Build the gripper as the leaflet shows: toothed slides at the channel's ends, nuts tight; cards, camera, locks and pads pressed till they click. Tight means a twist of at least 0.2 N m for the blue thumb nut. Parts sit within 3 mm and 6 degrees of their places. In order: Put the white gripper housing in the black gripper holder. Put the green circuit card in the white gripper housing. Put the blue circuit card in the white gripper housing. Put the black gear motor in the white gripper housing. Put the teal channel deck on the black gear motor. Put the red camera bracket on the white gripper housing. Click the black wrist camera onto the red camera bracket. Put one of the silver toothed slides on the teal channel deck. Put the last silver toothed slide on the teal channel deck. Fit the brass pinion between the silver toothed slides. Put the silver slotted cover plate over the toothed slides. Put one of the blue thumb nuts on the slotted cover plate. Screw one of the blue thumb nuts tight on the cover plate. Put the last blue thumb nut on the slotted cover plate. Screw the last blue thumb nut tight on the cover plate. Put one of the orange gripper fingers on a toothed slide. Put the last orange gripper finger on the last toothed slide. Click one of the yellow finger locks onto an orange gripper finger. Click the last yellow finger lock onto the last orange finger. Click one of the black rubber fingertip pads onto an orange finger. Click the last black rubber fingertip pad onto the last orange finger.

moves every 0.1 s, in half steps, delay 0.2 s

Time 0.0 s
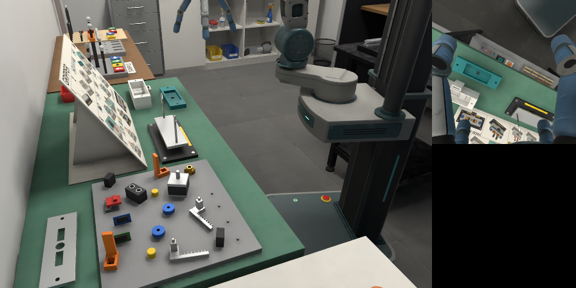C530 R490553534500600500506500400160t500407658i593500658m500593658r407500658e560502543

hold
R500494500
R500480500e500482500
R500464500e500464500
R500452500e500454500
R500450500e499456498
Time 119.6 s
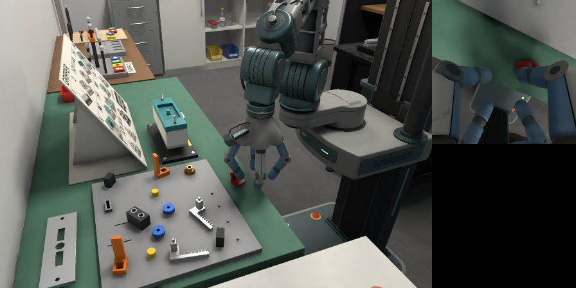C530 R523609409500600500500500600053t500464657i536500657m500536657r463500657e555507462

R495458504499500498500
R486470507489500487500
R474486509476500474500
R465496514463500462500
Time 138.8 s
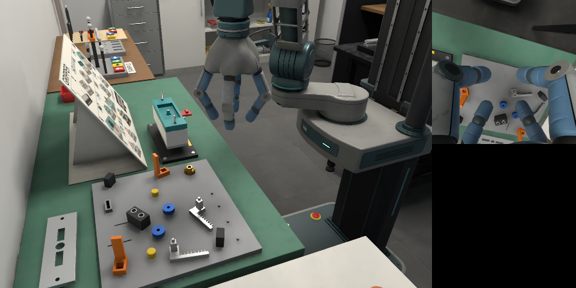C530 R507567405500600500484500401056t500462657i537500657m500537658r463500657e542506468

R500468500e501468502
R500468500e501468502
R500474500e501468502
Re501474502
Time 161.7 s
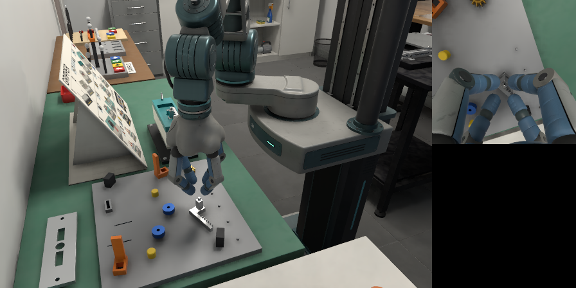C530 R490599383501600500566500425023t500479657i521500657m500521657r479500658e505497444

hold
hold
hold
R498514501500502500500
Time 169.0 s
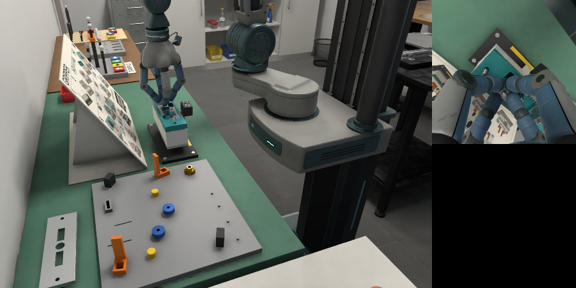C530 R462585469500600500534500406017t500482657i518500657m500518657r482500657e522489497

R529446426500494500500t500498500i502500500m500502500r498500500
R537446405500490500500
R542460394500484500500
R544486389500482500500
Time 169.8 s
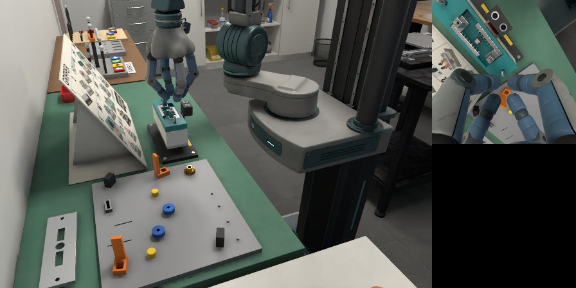C530 R475574436500600500549500413021t500480657i520500657m500520658r480500657e518489488

R524600441498492501500
R520590453498496501500
R515574463
R510554473
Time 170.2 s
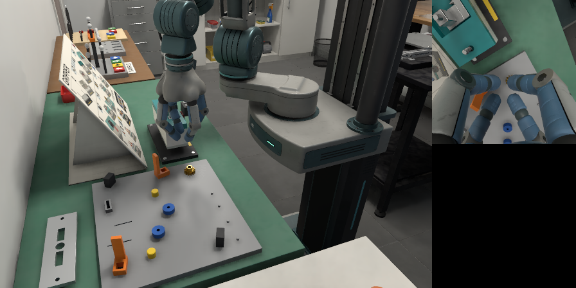C530 R480592423500600501556501417021t500480657i520500657m500520658r480500657e511489476

R507532483
R504514494
hold
hold
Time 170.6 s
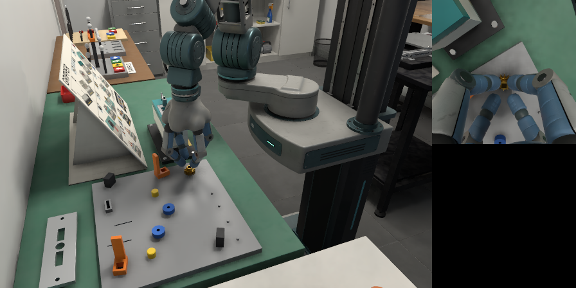C530 R483604417500600500556500417021t500480657i520500657m500520658r480500657e506491465

R498500501
R498502501
R498510501500506500500
R497518499499510498500
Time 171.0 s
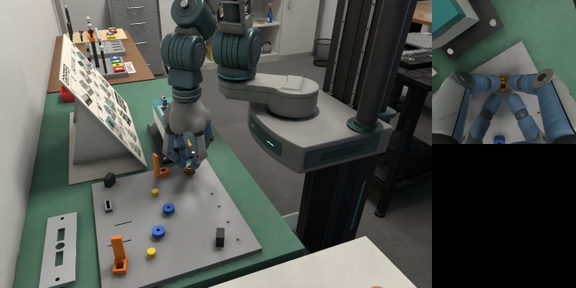C530 R483605417500600500556500417021t500480657i520500657m500520658r480500657e506491465

R499520498499508498500
R500518500500504500500
R500512500
R500506500t500504500i496500500m500495500r504500500
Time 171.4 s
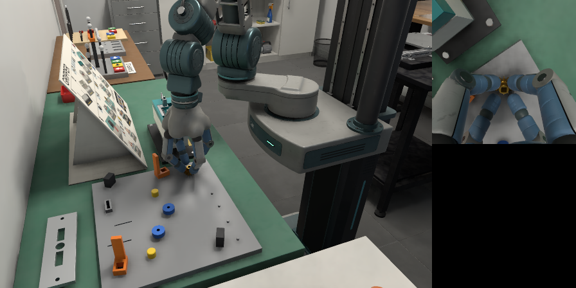C530 R482609417500600500552500414021t500480657i520500657m500520658r480500657e505492462

R498502501t500505500i495500500r505500500
R500502500t500499500i498500500m500497500
R500504500t500503498i495500497m500494496r505500497
Rt500505497i493500496m500492495r507500496
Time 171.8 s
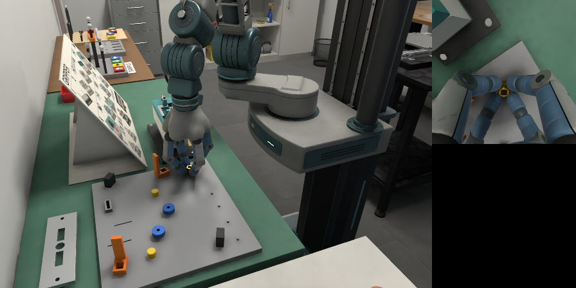C530 R482609417500600500552500414018t500481658i518500658m500518658r482500658e505492462

Rm500493496r506500496
Rt500505498i493500497m500493497r506500497
Ri492500497m500492497r507500497
R500500500t500505498i491500496m500491496r508500496
R498494501i491500495m500490495r509500495
R498484501t500506497i490500495m500489495r511500495
R500472500t500507497i489500494m500488494r511500494
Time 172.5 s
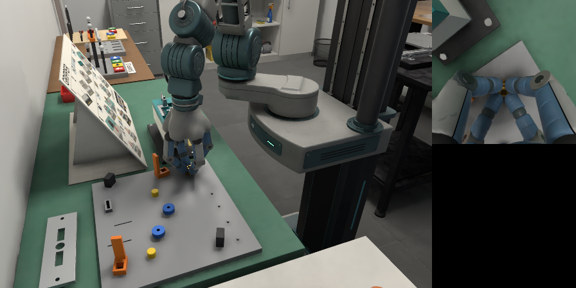C530 R482609417500600500552500414011t500485656i515500656m500515656r485500656e505492462

R498458507t500508496i488500493m500487493r512500493
R492436520t500509496i487500493m500486493r513500493
R487418534500504500500t500509495i485500492m500485492r514500492
R484404544500512500500
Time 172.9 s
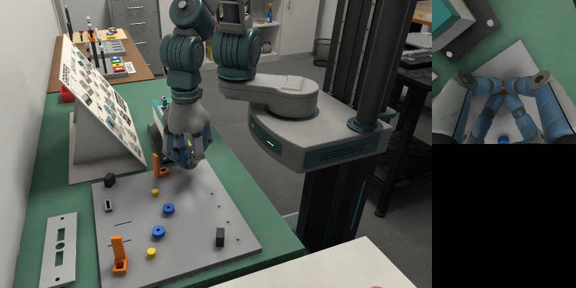C530 R482604417500600500552500414010t500485656i515500656m500514656r486500656e507491466

R478404552502526499500
R474410564502546499500
R468428577502564499500
R462448592502576499500
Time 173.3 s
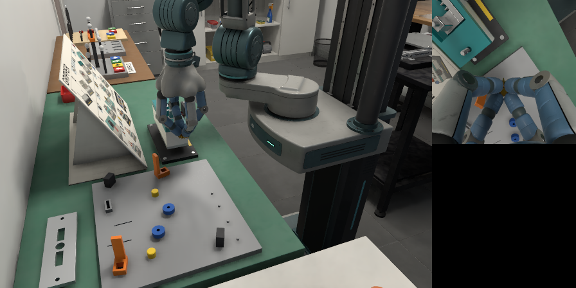C530 R478583427500600499540500408009t500485656i514500656m500514656r486500656e516489485

R459472601502578499500
R458496606500576500500e525500534
R463520594500566500500e512498523
R473542569500548500500
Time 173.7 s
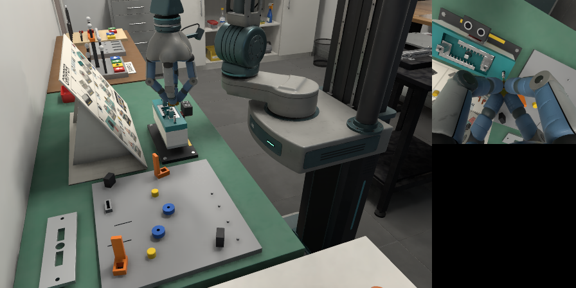C530 R470573447500600500488500401009t500485656i514500656m500514656r486500656e523489494

R483552538502528499500
R493546515
R499530504
R500514500501500502500
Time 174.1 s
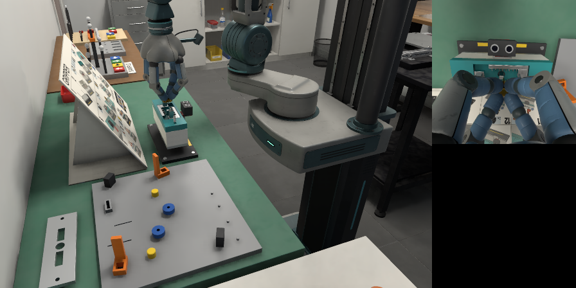C530 R466581459500600500459500409009t500485656i514500656m500514656r486500656e522489495

hold
R500500500
hold
hold
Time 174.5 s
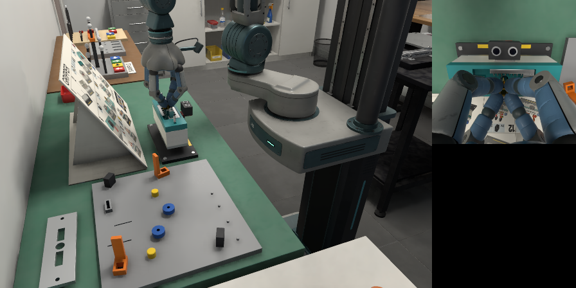C530 R465585460500600500458500409009t500485656i514500656m500514656r486500656e521489494

R502502499
R502504499498500501500
R502506499
R500506500t500508496m499485491r514500493
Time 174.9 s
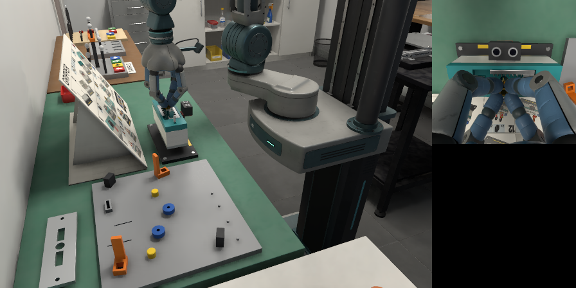C530 R466585459500600500458500409009t500485656i514500656m500514656r486500656e521489494

R500506500
R500506500
R500506500
R500506500
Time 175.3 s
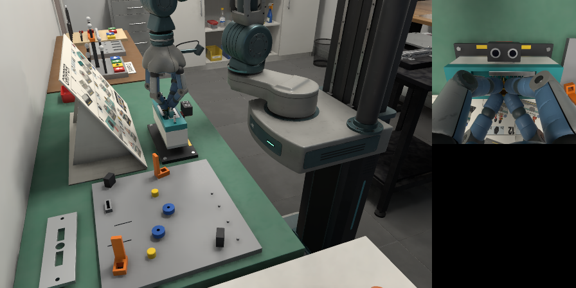C530 R466587460499600499458499409009t500485656i514500656m500514656r485500656e521489494

R502508499
R502508499
R500510500
R500510500
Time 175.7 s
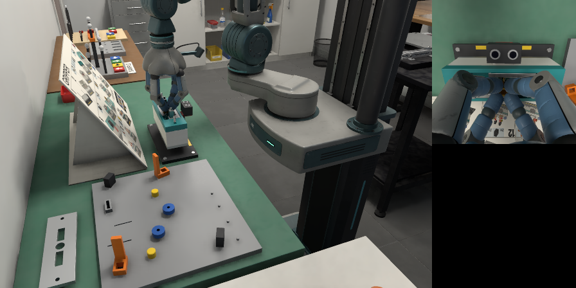C530 R466588459499600499458499409009t500485656i514500656m500513656r485500656e520489494

hold
R500500500
hold
hold
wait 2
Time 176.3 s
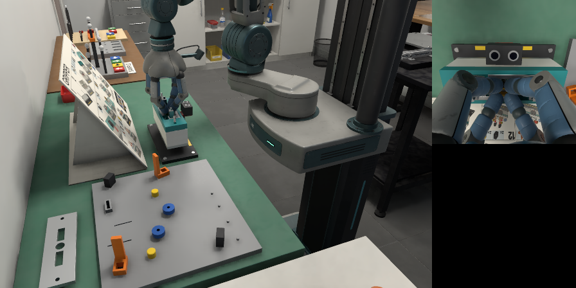C530 R466589459499600499458499409009t500485656i514500656m500513656r485500656e520489493

Rm499485491
Ri488500493m499486492r513500493
Rt500503498i494500497m499494497r506500497
Rt500499500i501500500m500501500r499500500
Rt500497500i502500500m500503500r497500500
Ri502500500
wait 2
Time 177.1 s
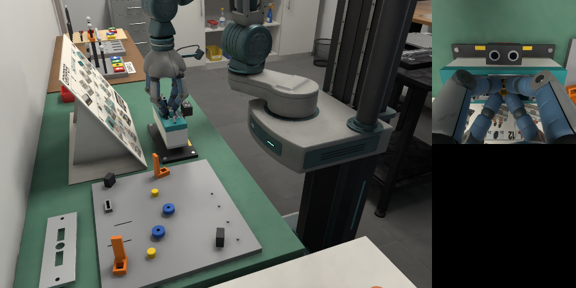C530 R466589459499600499458499409014t500483656i516500656m500516656r483500656e520489493

R500496500i501500500
R500488500
R500478500t500499501i502500501m500502501r498500501
R500468500t500498501i503500501m500504501r497500501
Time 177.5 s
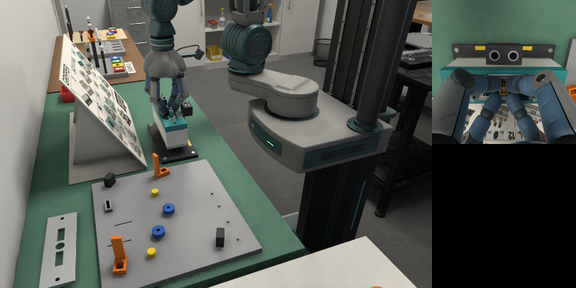C530 R466589459499600499458499409015t500482656i517500656m500517656r483500656e520489493

R500466500t500498501i503500501r497500501
R500470500t500498501i503500501m500503501
R500482500r498500501
R500492500
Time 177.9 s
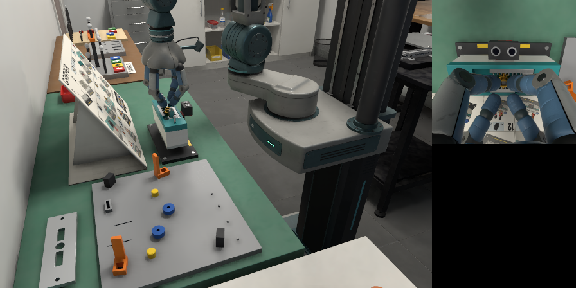C530 R466582460499600499458499409021t500480657i520500657m500520657r480500657e523489495

hold
hold
Rt500498501i503500501m500502501r498500501
Rt500485505i515500505m500515505r478500506
Rt500461507i550500507m500539507r446500505
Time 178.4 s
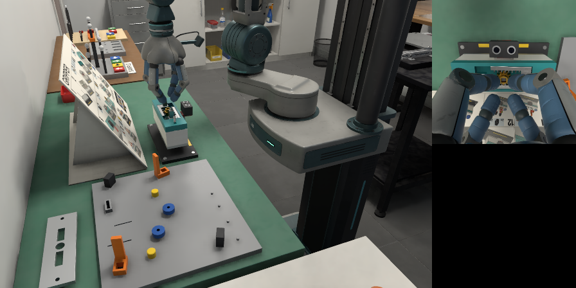C530 R466581460499600499458499409023t500479658i521500657m500521657r479500658e523489495

Rt500446502i586500489m500559502r423500494
Rt500448495i577500482m500557495r421500477
Rt500465493m500538493r453500481
Ri520500488r478500486
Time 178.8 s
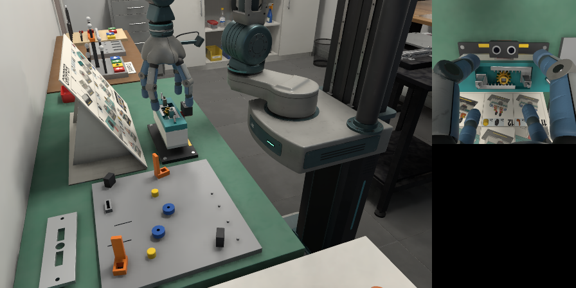C530 R466581460499600499458499409132t500424662i596500656m500575663r405500657e523489495

Ri513500491r491500493
Ri510500493r491500493
R499498492t500508500i508500494m500492500r493500494
R494492470500502500500t500512500m500489500
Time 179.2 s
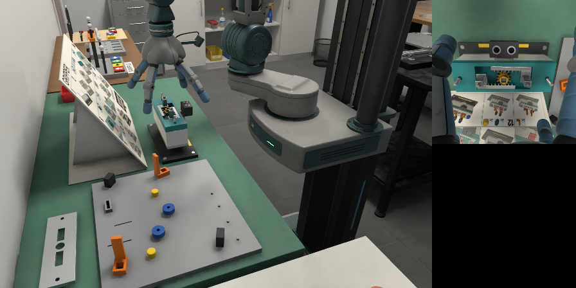C530 R466581460499600499458499409160t500407658i619500643m500593658r382500643e523489495

R488484441500504500500t500511500m500489500
R484478412500510500500t500510499m500490499
R482474394500518500500t500511499m500490499
R483476385500522500500t500511500m500490500
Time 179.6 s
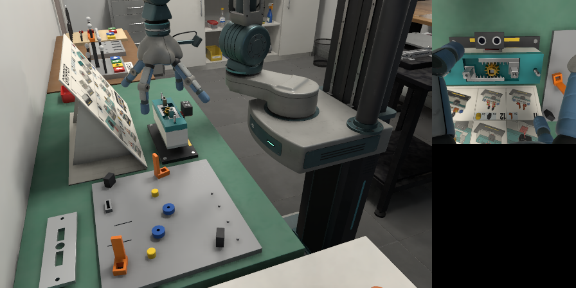C530 R464578449499600499455499411140t500421658i624500638m500580658r376500639e518489490

R484480383500524500500t500512500m500489500
R489484383500526500500t500513500m500488500
R493488384498528501500t500512500m500489500
R497492382498530501500t500512500m500489500
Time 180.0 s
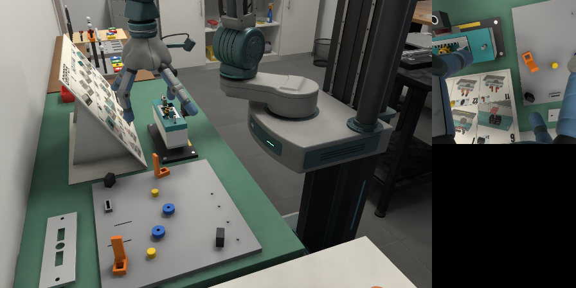C530 R460573424500600500439500420111t500436657i624500638m500567658r376500638e508490475

R495500381498530501500t500512500m500488500
R489512383500530500500t500512497m500488500
R481526390500530500500t500512486m500488498
R467542399498530501500t500511479m500488488
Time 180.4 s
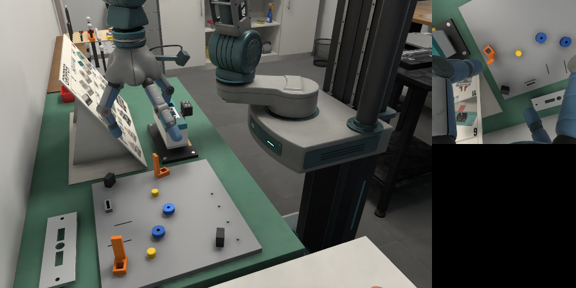C530 R459573400500600501423500436082t500452657i624500638m500553658r376500638e500492456

R454554410498530501500t500505488m500488481
R441566423498528501500t500504488m500494487e448550419
R436574433499526503500t500503492m500496488e446560425
R432580443499522503500t500501497m500497494e450560430
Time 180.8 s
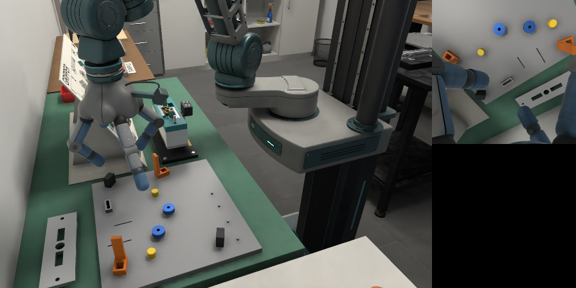C530 R450584380501600501411501454057t500463638i624500638m500539642r376500638e490500436

R429582449497520503500t500503499i499500501m500492496r501500501e450564435
R427582449496514501500t500500499i500500499m500499498r500500499
R429578455498508501500t500504497i498500501m500495498r501500501
R436570461499502503500t500506495i494500505m500491495r506500505
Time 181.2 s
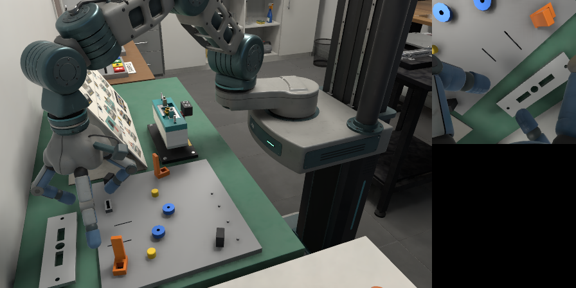C530 R436600368501600501405501468048t500466633i623500639m500534637r377500639e479515421

R448560467t500499500i497500503m500503499r501500501
R462542477t500498500i502500499m500503500r499500499
R475526488t500496501i504500496m500506497r496500497
R485512495t500498501
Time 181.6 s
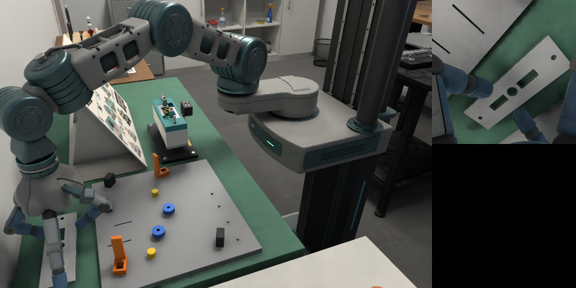C530 R425613361501600501405501469046t500467631i621500641m500533634r379500641e472529412

hold
Rm500505499
R491500499m500507500
hold
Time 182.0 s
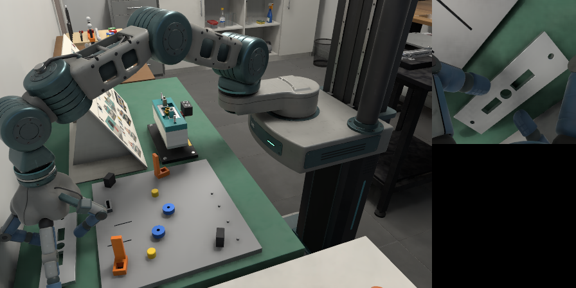C530 R425615360499600500405499469045t500465631i624500638m500530630r376500638e472530411

Rm500509501
Rm500509501
Rm500510502
hold
Rm500510502
Rm500510501
Rm500510501
R487496498m500510501
R482504498499500496500m500510501
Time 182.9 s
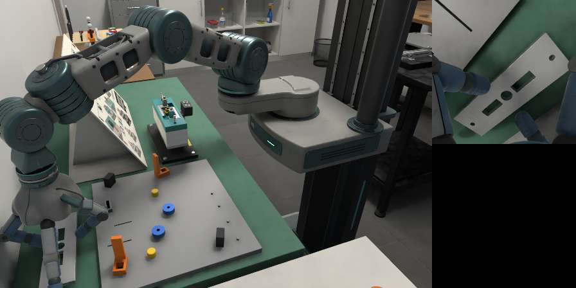C530 R425615361499600500405499469049t500465632i624500638m500534630r376500638e472530411

R480512498m500510501
R478520499m500510501
R478524499
R478522499
R480518498504500486500
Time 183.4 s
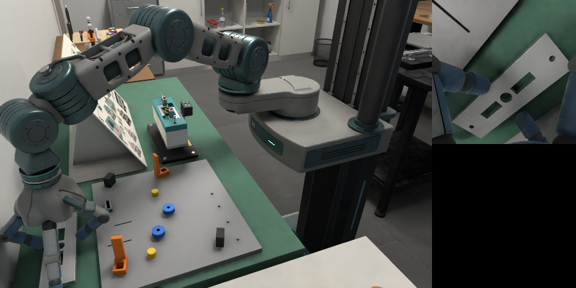C530 R425617360495600498405495470052t500465632i624500638m500536631r376500638e473529412

R481514500m500506501
Rm500505501
R481512500m500504501
Rt500505496m500494496
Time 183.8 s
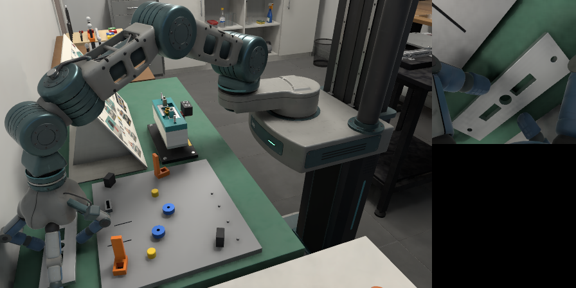C530 R425618360492600497405491469053t500465632i624500638m500538631r376500638e474528412

Rm500493496
R483512500m500494497
Rt500505499m500495499
Rt500505500m500495500
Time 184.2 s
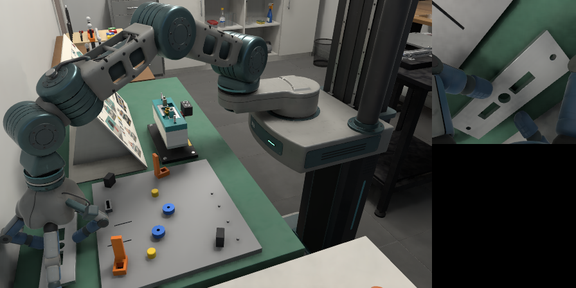C530 R424618360493600497405492469039t500470628i624500638m500528627r376500638e473529412

Rt500505500m500495501
Rt500505500m500496501
Rt500505500m500496501
Rt500505500m500496501
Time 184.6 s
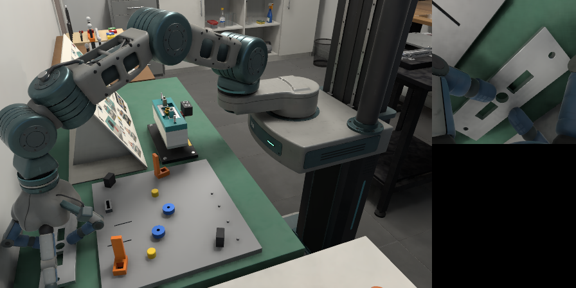C530 R423618360496600498405496470024t500476628i624500638m500519627r376500638e472531411

Rt500505500m500496501
Rt500505500m500495501
R501500502t500505500m500495500
Rt500505500m500495500
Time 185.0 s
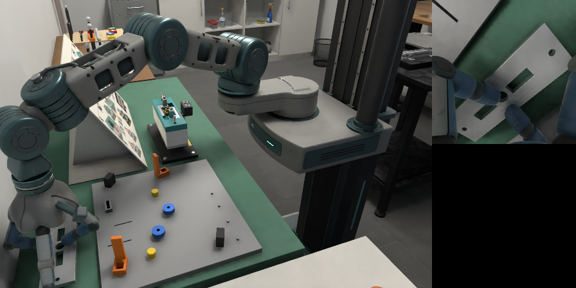C530 R422619360499600499405499470013t500482628i624500638m500515628r376500638e471533411

Rt500505500m500495500
R499502503t500505500m500495500
R499504503t500505500
R499506503t500505500
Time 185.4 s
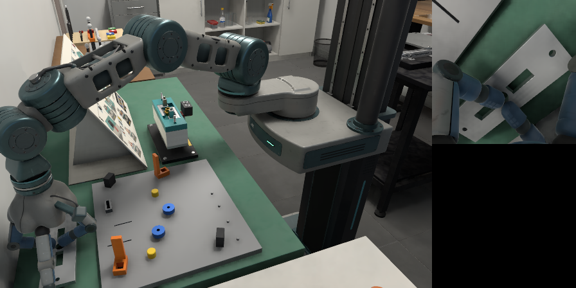C530 R422619360500600499405500470000t500489628i624500638m500508628r376500638e470533410

R501506502t500503497i499500501m500495496r501500501
R501506502t500507493i496500503m500488489r504500504
R501508502t500510488i493500506m500483481r507500506
Rt500511488m500483480
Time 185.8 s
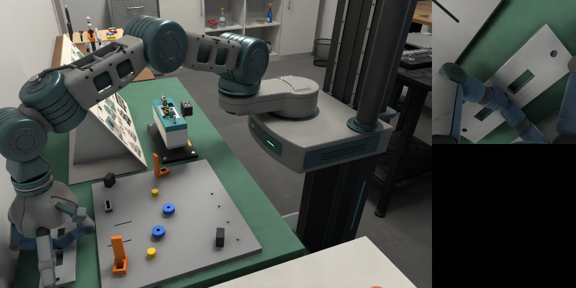C530 R422619360500600499405500470000t500492627i624500638m500506627r375500638e470534410

hold
Rm500484482
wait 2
R500500500500500500500
hold
Ri493500506r507500506
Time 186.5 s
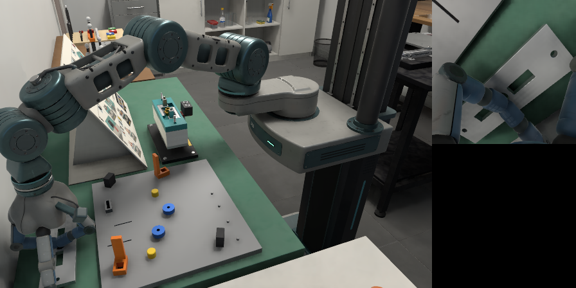C530 R422619360500600500405500469000t500493626i623500639m500505626r376500638e470533410

hold
R500500500i493500505r507500506
Ri493500505
Ri493500505
